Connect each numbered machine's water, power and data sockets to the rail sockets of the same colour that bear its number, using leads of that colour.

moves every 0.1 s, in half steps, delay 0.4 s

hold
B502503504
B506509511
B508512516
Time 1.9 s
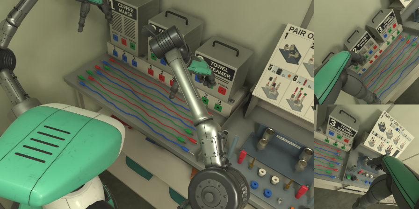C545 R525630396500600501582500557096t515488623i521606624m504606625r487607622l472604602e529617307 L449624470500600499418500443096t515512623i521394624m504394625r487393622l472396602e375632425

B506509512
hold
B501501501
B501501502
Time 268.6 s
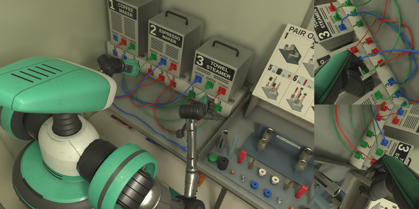C545 R565699432585552511473526593013t515527624i515566625m507544575r490540566l478539559e529720343 L476699503492552585403475506013t515473624i515434625m507456574r490460566l478461560e399721446

B499518501
B499530502
B499541502
B499550502
L495502504500500500500 B498555502
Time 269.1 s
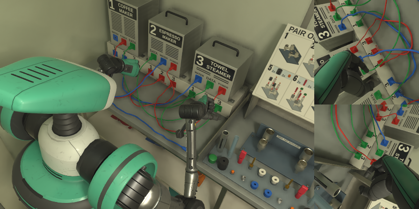C545 R564700432585552511473525593013t515527624i515566625m507544575r490540566l478539559e529720343 L475699503492551585404474506013t515473624i515434625m507456574r490460566l478461560e398721446

B498555503
B498552503
B498546502
B499537502
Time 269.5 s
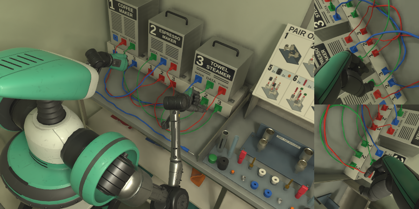C545 R549700444585552511472526593013t515527624i515566625m507544575r490540566l478539559e517720353 L460699515491552585404474506013t515473624i515434625m507456574r490460566l478461560e385721455

B499525501
B500512501
hold
hold
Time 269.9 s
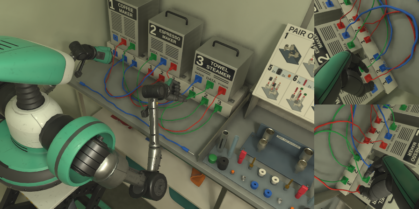C545 R531699457585551512472526592013t515527624i515566625m507544575r490540566l478539559e499720366 L441700528491552585403474505013t515473624i515434625m507456574r490460566l478461560e367721468

hold
hold
hold
R499504494502506499500 L491506500499494498500
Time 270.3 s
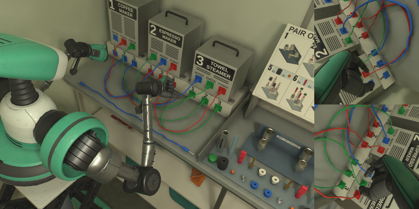C545 R528699460585551512471526592013t515527624i515566625m507544575r490540566l478539559e494720371 L438700530491552585403474505013t515473624i515434625m507456574r490460566l478461560e362721472

R506512480503512501500 L487512495500488496500
R512522464506522504500 L478522490501478493500
R513528452511530504500 L466528489500470491500
R513532448512536503500 L460536490499464489500
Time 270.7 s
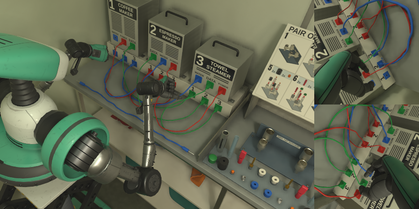C545 R528699460585551512472526592013t515527624i515566625m507544575r490540566l478539559e494720371 L437700530490552585403474505013t515473624i515434625m507456574r490460566l478461560e362721472

R514534445510538502500 L457538489499462489500
R516534444510538502500 L457538489499462489500
R517536442511538504500 L457538489501462488500
R517534442511538504500 L458538490501462488500
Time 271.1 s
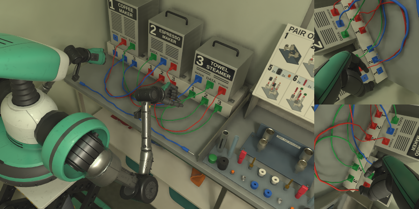C545 R530704452585553500487520597013t515527624i515566625m507544575r490540566l478539559e491722366 L432705528479553582403480488013t515473624i515434625m507456574r490460566l478461560e359724467

R516536444511540504500 L460538490499462489500
R516534444511540504500 L460538490499462487500
R517536446511538504500 L464540492499462489500
R516540453510538502500 L472544495499462489500
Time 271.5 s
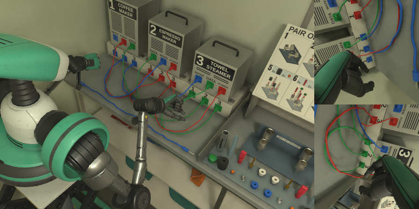C545 R534712439581556482513512598013t515527624i515566625m507544575r490540566l478539559e485726357 L422713526462555574408488462013t515473624i515434625m507456574r490460566l478461560e355729458

R513548466510538502500 L483550497499462489500
R507558481508534503500 L493554499499466489500
R504562494508530503500 L499554503500470491500
R500554500505522502500 L501546502500480496500
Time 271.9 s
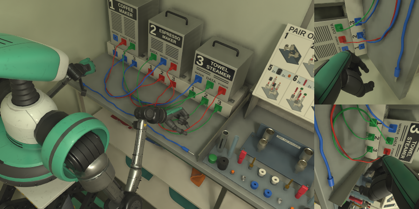C545 R537719427573560466539505592013t515527624i515566625m507544575r490540566l478539559e478729352 L414721524449560562421495439013t515473624i515434625m507456574r490460566l478461560e354731450

R501538502504512500500 L501532502499488498500e498500501
R501520502 L500516500499496498500e493498508
hold
hold
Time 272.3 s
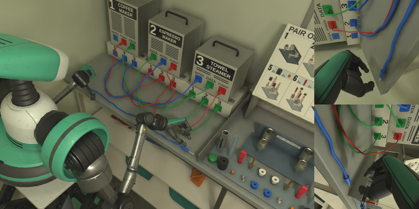C545 R538731423562563454559501580013t515527624i515566625m507544575r490540566l478539559e471731352 L412732523440564548437500422013t515473624i515434625m507456574r490460566l478461560e357733445

hold
hold
L500500500
L502500499
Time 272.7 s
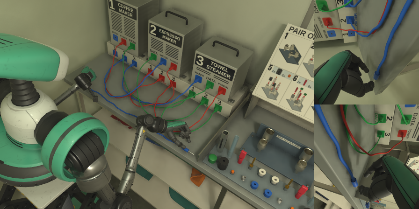C545 R538735423561564453562500579013t515527624i515566625m507544575r490540566l478539559e469732353 L412735523439565546439500421013t515473624i515434625m507456574r490460566l478461560e357733445

R501500497
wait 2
R500498500
R500500500 L498500501
R496508495500504500500 L497506503
R494516492499506503500 L494514507503502501500
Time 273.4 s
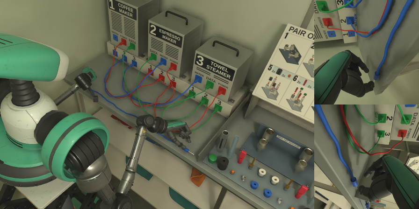C545 R538735423561564453562500579013t515527624i515566625m507544575r490540566l478539559e469732352 L412736523439565546439500421013t515473624i515434625m507456574r490460566l479461560e357733445

R494522492 L495520504
R498524495 L496524502
R499524498 L498520501
R500518500 L500516500
R500510500 L500510500
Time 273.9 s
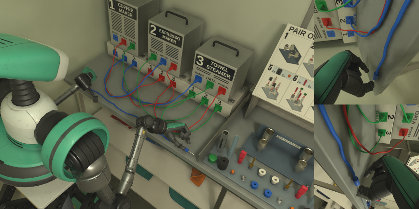C545 R537737422559564451563500577013t515527624i515566625m507544575r490540566l478539559e468732352 L412737524439564547439500421013t515473624i515434625m507456574r490460566l478461560e356733445

hold
hold
Lt500499501
Lt501499501
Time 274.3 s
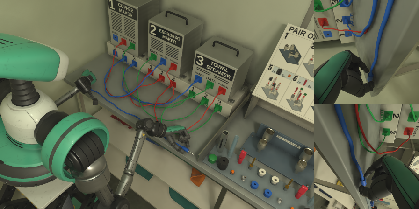C545 R537741422559564451564501577013t515527624i515566625m507544575r490540566l478539559e467732351 L412741524439564548439500421013t515473624i515434625m507456574r490460566l478461560e355733444

Rt500505500i500495500 Lt501496500i500503500
Lt501494500
Rt500505500i500495500 Lt501494500i500503501
Rt501505500i501494500 Lt501495500i501504501
R500502500i501494500 Lt501494500i501505500
Rt500505500i501493500 Lt501494500i501507500
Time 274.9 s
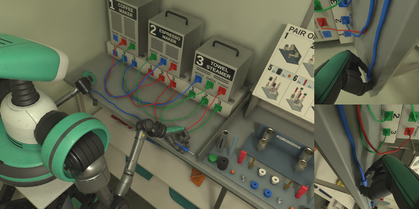C545 R537742422559564451564501577010t514529624i515565626m507544575r490540566l478539559e467732350 L412742524439564547439500421011t514471625i515435625m507456574r490460566l478461560e355733443

Rt500504499i501493498 Lt500499499i500505499
Rt502513495i503484494m500500497r500500498l501501498 Lt501491496i502512496m500500499r500500499l500500499
Rt503522491i505476489r500500497 Lt502482493i503520492m500500497r500500497l501500497
Rt503524490i505475489m500500497r500500497l501501497 Lt503475490i505524489
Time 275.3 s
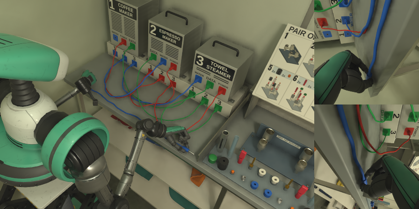C545 R537741422559564451564500577004t515534625i515561627m507544575r490540566l478539559e467732350 L412741524440564548439501421003t515465625i515438626m507456574r490460566l479461560e355733443

R500496500i505475489m500500497r500500497 L500494500m500500497r500500497l501499497
R498486501m500500497r500500497l500500498 L500484500m500500497r500500497l501500497
R498470501t502520492i504479491m500500497r500500497l500500498 L502468499t503479492i504520492m500500497l500500498
R498454501t501513496i502485495m500500497r500500497l500500498 L502454499t501486495i502513496m500500497r500500497l500500498
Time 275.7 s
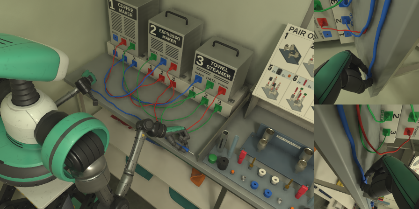C545 R537741422559564451564500577001t515535624i515559626m507544572r490540564l479540557e467732350 L412741524440564548439501421002t515464624i515440626m507456572r490460564l479461558e355733443

R498450501t501511497i502488496m500500497r500501497l500501498 L502452499t502488496i502510497m500500497l500500498
R498460501m500500497l500501498 L502460499m500500497r500499497l500499498
R500476500m500500497r500501498l500501498 L501476497m500500497l500499498
Rm500500497r500501498 L502488499t501489497m500500497
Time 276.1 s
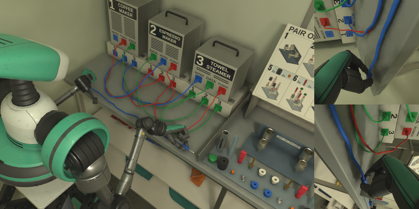C545 R537738422559564451564501577001t515535624i516559626m507544568r490540560l479540554e467732351 L412737524439564548438500421001t515465624i516441625m507456568r490460561l479461555e355733444

R500496500 Li501512496m500499498r500499499l500499499
hold
Rm500501499r499502499l500501499
Li502511496r499499499l500499499
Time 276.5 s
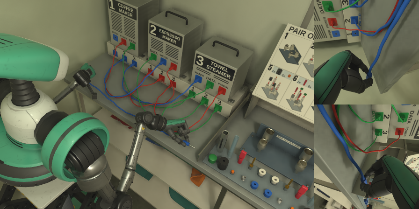C545 R537731422559565451564501577002t515534624i516559626m507544565r490541557l478541552e469732354 L412730524440564548438500421002t515464624i516440626m507456565r490459558l479459552e358733446

R499498503 L502496504498504501500
R497496508502496499500 L504492509497508503500
R494492516502492499500 L507484521499518507500
R488488523502490499500 L511476530499526512500
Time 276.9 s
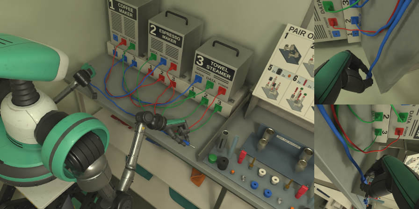C545 R537731422559564451564501577003t515535624i516559626m507545563r490543556l478542551e469732355 L412730524439564548439500421003t515465624i515440626m507455563r490458557l478459552e358733446

R485482533503486501500 L514470535500532513500t502487496i502512496r500499500
R482480541503482501500 L515470537498534514500t502485495i502515495
R481478546503480501500 L516470539498536514500t502482494i502517494
R479478549505478502500 L516470539498536514500t503480493i503519493
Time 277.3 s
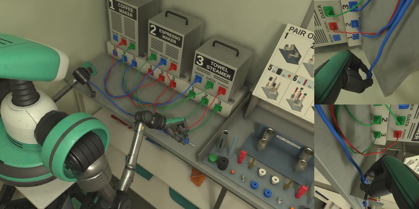C545 R536729424560565453561500579003t515535624i516559626m507545563r490543556l478542551e469732355 L413728527442562552432497427003t515465624i516440625m507455563r490458556l478458551e358732448

R479476549505478502500 L513470538498534514500t503478491i504522491
R478476548505478502500 L513468538498534514500t503476490i504524490
R479476549504478500500 L514468540498536514500
R480476549504480500500 L516470539498536514500t503477490i502525489
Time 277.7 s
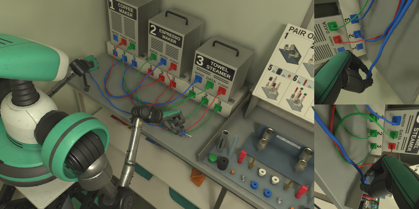C545 R532726433565566462551499586003t515534624i516559626m507545563r490543556l478542551e471732358 L417722535449557565417488445002t515464624i515440626m507455563r490457556l478458551e356729456

R480476549504480500500 L516470539496536515500t506479491
R480476549503478503500 L514470540496534515500
R480478549503478503500 L513474538498534514500t510479492
R480476549504478500500 L514484535498536514500t511479491
